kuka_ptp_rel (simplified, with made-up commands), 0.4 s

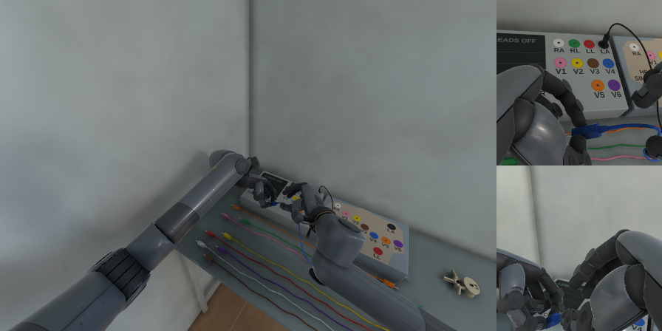R joints 10 47 -40 125 -16 -49 106, 568 -99 215, 50 53 -68, 86 -37 34, 23, tips 17 27 123, 25 66 124, 6 67 124, -13 40 66. L joints 45 16 -31 79 62 -77 39, 601 -59 151, -52 -49 -71, -85 37 36, 0, tips 16 -34 108, 25 -56 110, 6 -45 64, -14 -43 57. Torso joints 619. Base. Camera 137 2 668, 80 2 -61, 3 -100 0

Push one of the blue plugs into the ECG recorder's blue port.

R: PTP_REL {A1 -1.41, A2 -6.00, A3 -0.53, A4 -6.17, A5 -6.12, A6 4.63, A7 3.10}
L: GRIP(0.4)
